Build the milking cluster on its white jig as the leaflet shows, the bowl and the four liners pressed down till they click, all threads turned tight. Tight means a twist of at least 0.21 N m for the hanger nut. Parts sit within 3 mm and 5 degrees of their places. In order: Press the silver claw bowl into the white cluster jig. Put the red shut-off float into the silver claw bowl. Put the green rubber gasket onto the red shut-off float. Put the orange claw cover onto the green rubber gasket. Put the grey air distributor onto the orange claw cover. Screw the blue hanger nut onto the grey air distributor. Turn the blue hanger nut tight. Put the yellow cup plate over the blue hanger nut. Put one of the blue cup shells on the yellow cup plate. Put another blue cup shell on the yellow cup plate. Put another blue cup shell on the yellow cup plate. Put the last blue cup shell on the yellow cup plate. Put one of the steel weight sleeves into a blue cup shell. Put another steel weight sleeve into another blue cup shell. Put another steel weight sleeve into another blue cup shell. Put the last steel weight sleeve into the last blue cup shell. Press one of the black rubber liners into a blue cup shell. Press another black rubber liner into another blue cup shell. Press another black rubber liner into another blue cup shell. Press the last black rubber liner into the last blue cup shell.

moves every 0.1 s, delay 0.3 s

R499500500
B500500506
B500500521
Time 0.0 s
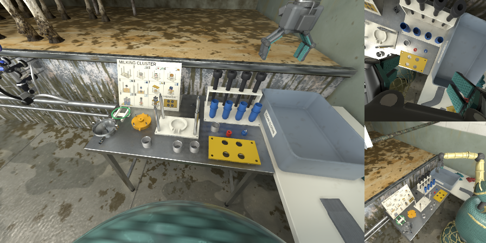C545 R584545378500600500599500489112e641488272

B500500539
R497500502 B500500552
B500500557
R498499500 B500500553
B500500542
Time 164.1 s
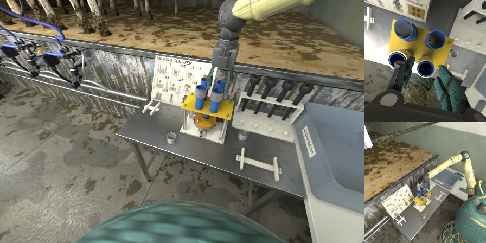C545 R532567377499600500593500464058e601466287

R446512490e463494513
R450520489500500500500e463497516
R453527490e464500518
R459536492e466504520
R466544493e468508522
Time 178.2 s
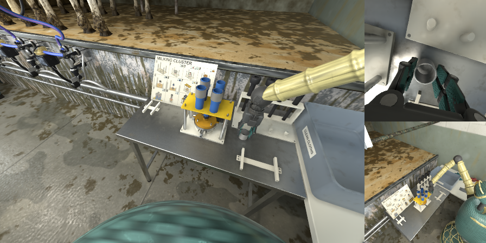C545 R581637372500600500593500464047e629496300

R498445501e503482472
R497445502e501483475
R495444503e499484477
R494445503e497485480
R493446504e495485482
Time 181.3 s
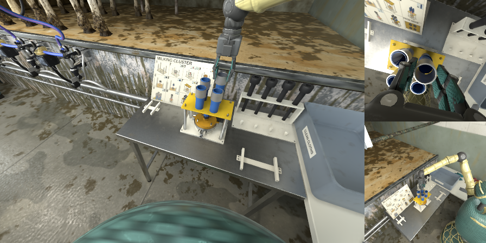C545 R541569394501600500593499464047e601472297

R500516499
R500513499
R499508500
R500502500
hold
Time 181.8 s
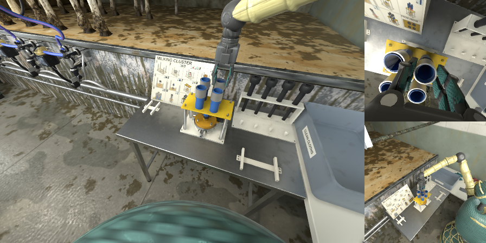C545 R540576393501600500593499464047e601474300

hold
R499500500500500500512
R499500500
hold
hold
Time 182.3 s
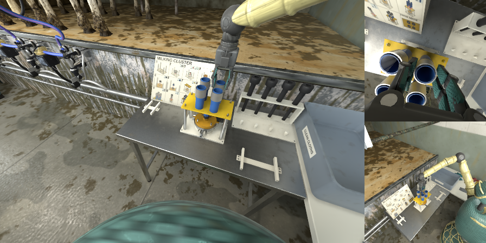C545 R540578393501600500593500464047e601474300

hold
hold
R500489500
R501477500e502496493
R506465503e505495490
R515463508e507497491
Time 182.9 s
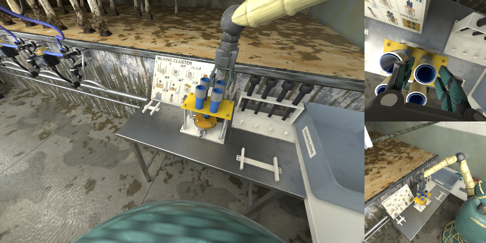C545 R540576393501600500593499464059e601474299

R529475517e512504496
R541492523e516511503
R546506527e517516508
R546512526e517517510
R545516525e516519511
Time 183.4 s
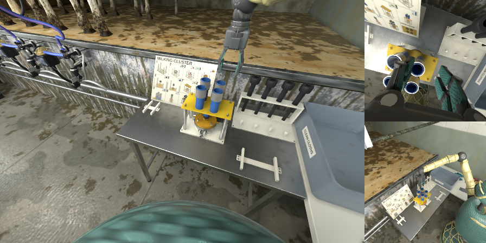C545 R552563400500600500593500464059e607475297

R544517525e515519512
R545519525e514520513
R544518525e512520513
R543517524e511520512
R539516522e510519512
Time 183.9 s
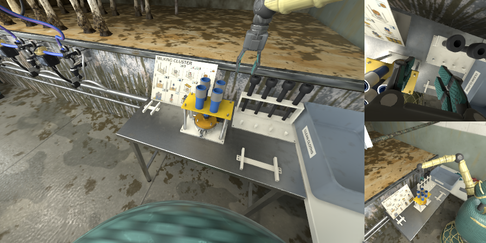C545 R577571413500600500593500464059e615485303

R530513517
R520509511
R510504506
R503500502
hold
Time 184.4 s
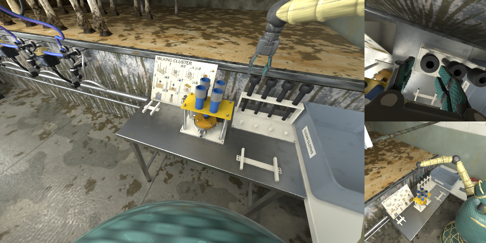C545 R595579423500600500593500464059e619494308

R499500500500500500500
hold
hold
hold
hold
R500499500
